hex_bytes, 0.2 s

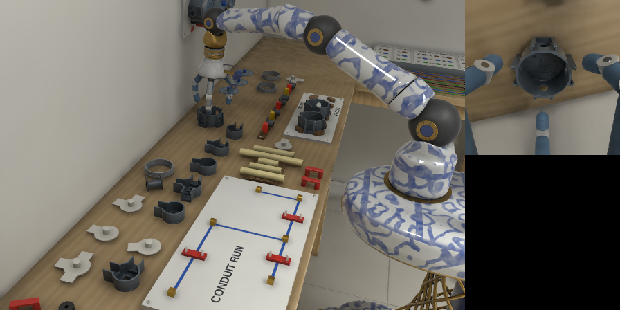R -37 586 1377, -2 100 3, -91 -1 -41, 96, tips 0 -56 146, 49 28 146, -48 28 147. Base. Camera 655, 2 49 87, 100 -5 0

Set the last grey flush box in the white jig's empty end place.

7FB80786D80080080059B8008378007D57F280081D7F0800800800800
